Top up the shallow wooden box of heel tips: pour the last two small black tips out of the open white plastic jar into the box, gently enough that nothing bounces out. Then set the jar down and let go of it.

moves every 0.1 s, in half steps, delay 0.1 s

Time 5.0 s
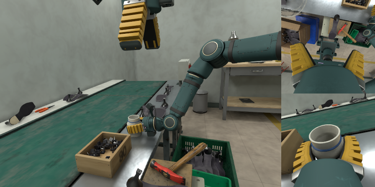C514 R486586436410519539540501592067e577506424 L501497332500600500533500594087e557423274

hold
hold
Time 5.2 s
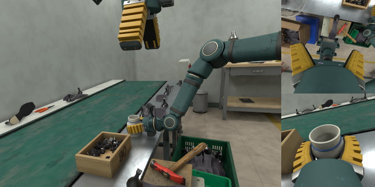C514 R486586436410519539540501592067e577506424 L501498332500600500533500594087e557423274

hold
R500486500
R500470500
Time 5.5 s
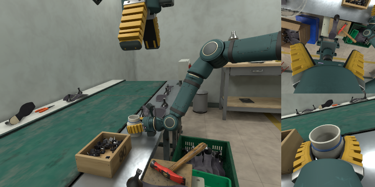C514 R486586436410519539540501592067e577506424 L501497332500600500533500594087e557423274

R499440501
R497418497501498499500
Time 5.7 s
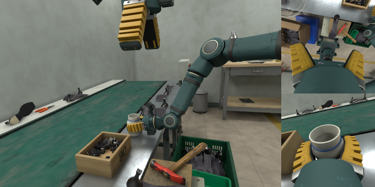C514 R486583436410519539540500592067e577504425 L501498333500600500533500594087e557423274

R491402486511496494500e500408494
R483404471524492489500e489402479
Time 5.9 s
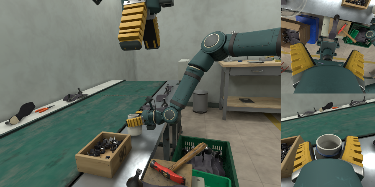C514 R486575436410519539540500592073e578497426 L501498332500600500533500594087e557423274

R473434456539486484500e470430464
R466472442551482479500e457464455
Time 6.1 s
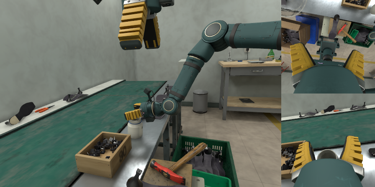C514 R484565434410519538537492592073e577487424 L501497333500600500533500594087e557422274

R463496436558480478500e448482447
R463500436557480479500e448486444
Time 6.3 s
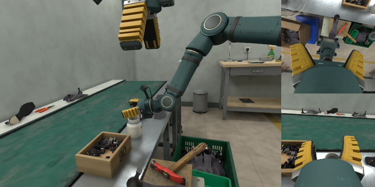C514 R481561428408519536530473591060e573482419 L501498332500600500533500594087e557422274

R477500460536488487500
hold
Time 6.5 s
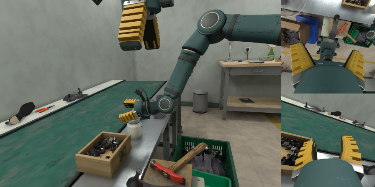C514 R477561421407519533520452585059e568481414 L501498333500600500533500594087e557422274

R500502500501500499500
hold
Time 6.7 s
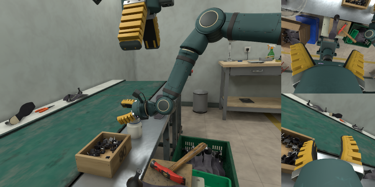C514 R476561419407519532518447583059e566481412 L501497332500600500533500594087e557422274

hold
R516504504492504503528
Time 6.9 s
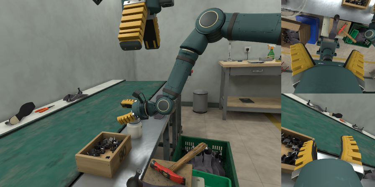C514 R476561419407519532518447583059e566481412 L501498332500600500533500594087e557422274

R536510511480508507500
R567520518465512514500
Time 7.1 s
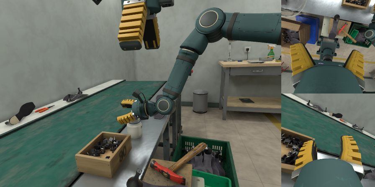C514 R477561419407519533519448584059e567481412 L501498332500600500533500594087e557422274

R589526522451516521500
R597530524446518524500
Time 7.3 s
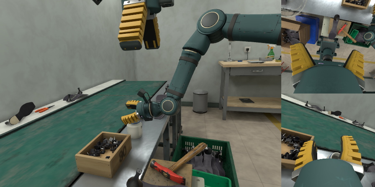C514 R483563421408519534524459588061e570481416 L501498332500600500533500594087e557422274

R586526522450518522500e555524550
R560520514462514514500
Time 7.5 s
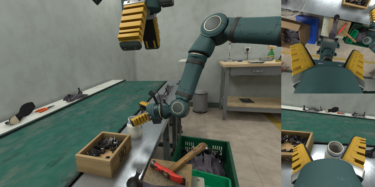C514 R493566424409519537533478592087e577484423 L501497332500600500533500594087e557422274

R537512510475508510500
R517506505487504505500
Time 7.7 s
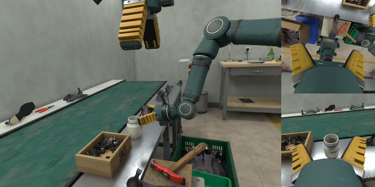C514 R500568425410519539538494592087e581486427 L501497333500600500533500594087e556421274

R506502503
hold
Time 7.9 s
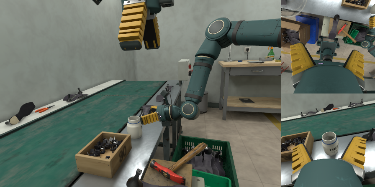C514 R502569426410519539540500592087e583487428 L501498332500600500533500594087e556421274

hold
R489516506
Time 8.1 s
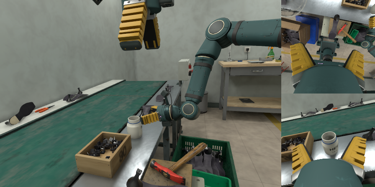C514 R502569426410519539540500592087e583487428 L501498332500600500533500594087e556421274

R475534512
R458554519
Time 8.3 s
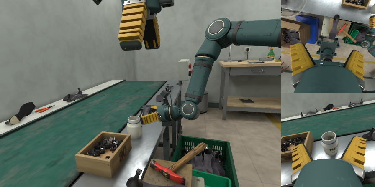C514 R502570426410519539540500592087e583488428 L502497332500600500533500594087e556421274

R444564525
R443560527
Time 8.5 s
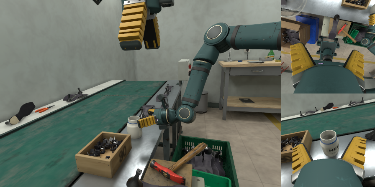C514 R498575428410519539540500592087e581493427 L501497332500600500533500594087e556421274

R449548523
R463530517
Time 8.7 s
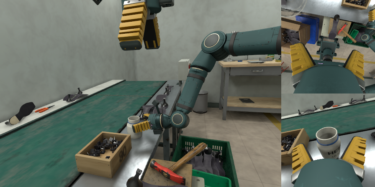C514 R492582431410519539540500592087e578500426 L501498333500600500533500594087e556421274

R478516509500500500500
R487506505
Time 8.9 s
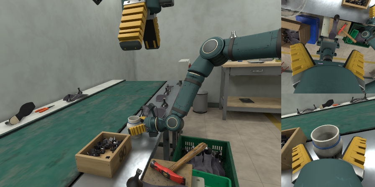C514 R487585433410519539540500592087e576505424 L501498332500600500533500594087e556421274

R496502502
hold
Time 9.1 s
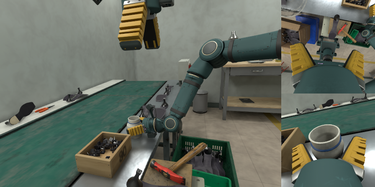C514 R486586433410519539540500592087e576506423 L501497332500600500533500594087e556421274

R501500499500500500471
R500500500
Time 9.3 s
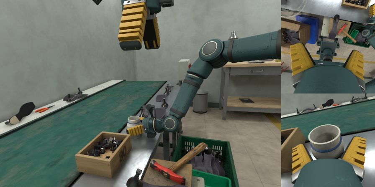C514 R486586433410519539540500592087e576506423 L501497332500600500533500594087e556421274

hold
hold
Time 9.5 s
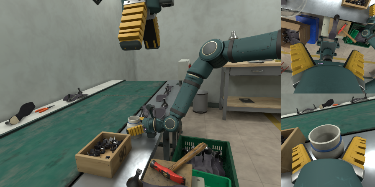C514 R486586433410519539540500592084e576506423 L501497332500600500533500594087e556421274

hold
hold
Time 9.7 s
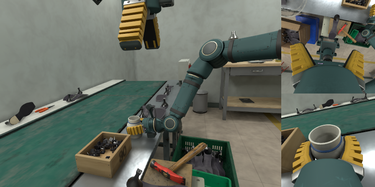C514 R486586433410519539540500592067e576506423 L501497332500600500533500594087e556421274

hold
hold
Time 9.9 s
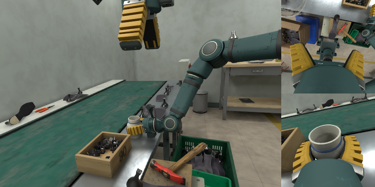C514 R486586433410519539540500592067e576506423 L501497332500600500533500594087e556421274

R500488500e494486497
R500470500
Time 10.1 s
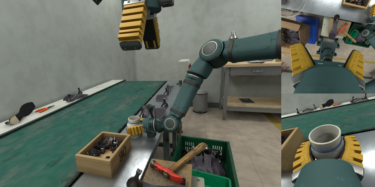C514 R486586433410519539540500592067e576506423 L501498332500600500533500594087e556421274

R500440500
R499418499501500499500
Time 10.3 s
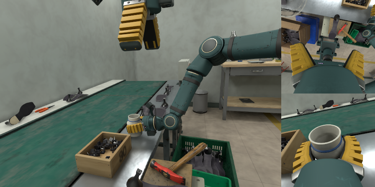C514 R486582433410519539540500592067e575503423 L501498332500600500533500594087e557422274

R491402489513496495500
R483402474525490490500
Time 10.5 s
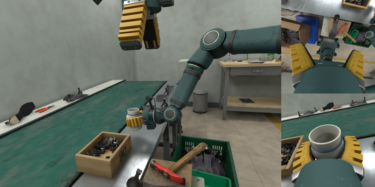C514 R486573433410519539540498592067e576496424 L501497333500600500533500594087e557422274

R474432457539486484500e473428464
R469472448549482479500e455458451
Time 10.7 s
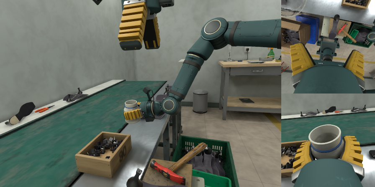C514 R484563430409519538536487593067e576487423 L501497332500600500533500594087e557422274

R463496439557480479500
R463500439558482478500
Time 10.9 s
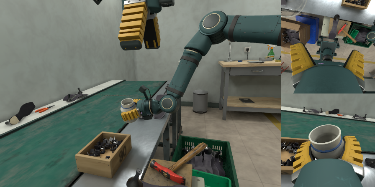C514 R480561424408519535528468591067e572482418 L501497332500600500533500594087e557422274

R465500438560482479500
R465500441560482479500
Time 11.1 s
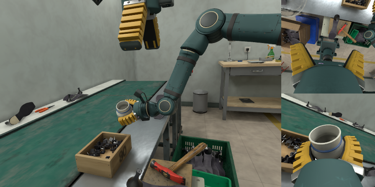C514 R477561418407519533518447583067e567481413 L501498333500600500533500594087e557422274

R465504441559482480500
R463504436560482479500e453492427
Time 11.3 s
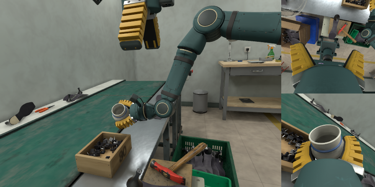C514 R473562412407519530509430570067e562480407 L501497332500600500533500594087e557422274

R465504438560482482500e456494424
R465502438560482482500
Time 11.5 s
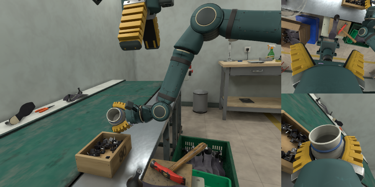C514 R469562405406519528499416554067e557479400 L501497333500600500533500594087e557422274

R468504446553486486500
R472502453546488488500
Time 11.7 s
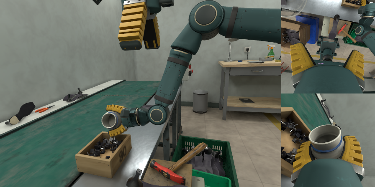C514 R466562399405519526491407535067e553479392 L501497332500600500533500594087e557422274

R482502467534492493500
R488500478521496495500
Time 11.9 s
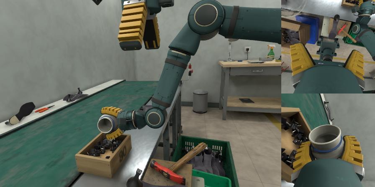C514 R463563395405518525487403520067e550480386 L501498332500600500533500594087e557422274

R495500490510498498500
hold
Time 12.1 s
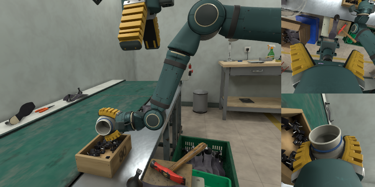C514 R462563393405518525485402514067e549480383 L501498332500600500533500594087e557422274

hold
R500500500507498498500
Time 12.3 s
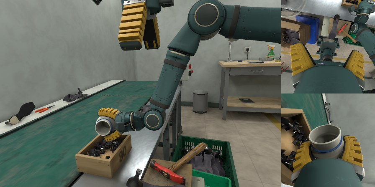C514 R462563393405518525485402513067e549480382 L501498332500600500533500594087e557422274

R500500500517496496500
R499500499529494494500
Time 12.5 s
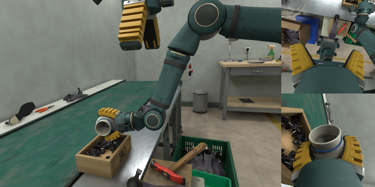C514 R462563393405518525485402510067e549480382 L501497332500600500533500594087e557422274

R499502499541492491500
R500504500549492491500e488502459
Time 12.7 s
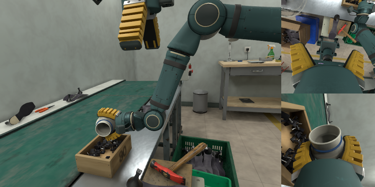C514 R462563393404517525482402498067e548480380 L501497332500600500533500594087e557422274

R500502500552492491500
R500502500551492492500
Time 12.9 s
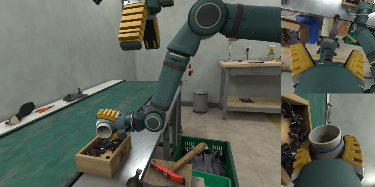C514 R462563393404516524479404480067e547480377 L501498333500600500533500594087e557422274

R500502500551494492500
R500502500552494491500
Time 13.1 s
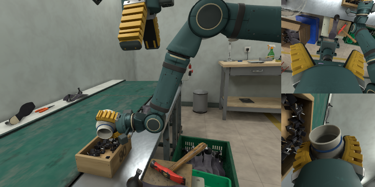C514 R462564393404514524477410462067e546481373 L501497332500600500533500594087e557422274

R499498499552494491500
R501498499551494492500e490514458
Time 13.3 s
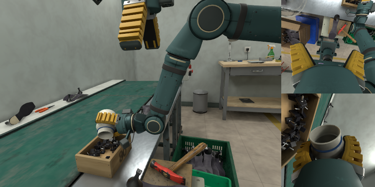C514 R462564393404513525476420446067e545482369 L501497332500600500533500594087e557422274

R500500500552494494500
R500502500553496492500
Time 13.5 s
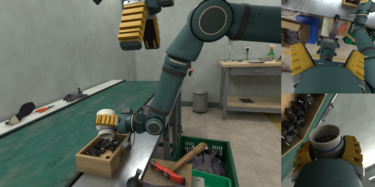C514 R462563393404511524475431432067e544483365 L501497332500600500533500594087e557422274

R500500500553496492500
R501500499552496491500
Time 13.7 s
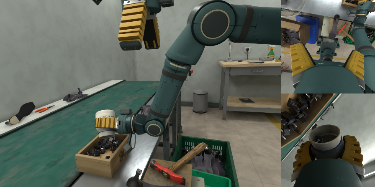C514 R462564393404509525474447419067e543484361 L501498332500600500533500594087e557422274

R500498500549496491500
R500500500546498491500e495520461
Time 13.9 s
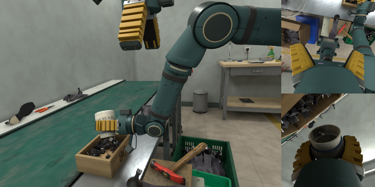C514 R462563393403507524475463410067e543486357 L501497332500600500533500594087e557422274

R500500500542498493500
R500500497531498493500
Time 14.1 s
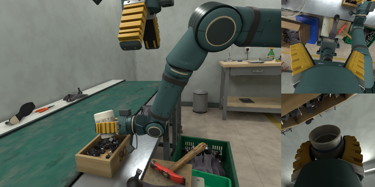C514 R462564393403506525475479406067e543487353 L501497332500600500533500594087e557422274

R500500500520500496500
hold
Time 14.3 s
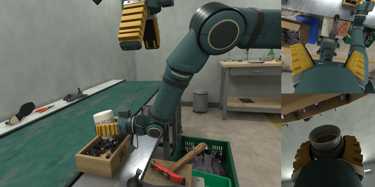C514 R462563392403506525475489404067e543489350 L501497332500600500533500594087e557422274

hold
R499498501
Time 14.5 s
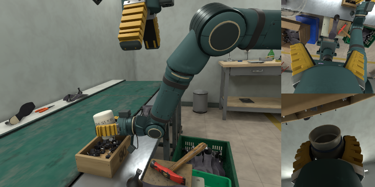C514 R462564392403505525475492404067e542489350 L501498332500600500533500594087e557422274

hold
hold
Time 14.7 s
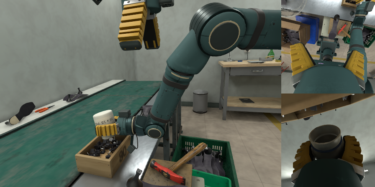C514 R462563393403505525475491404067e542489350 L501497332500600500533500594087e557422274

hold
R500500500490500502500
R500500500476502505500
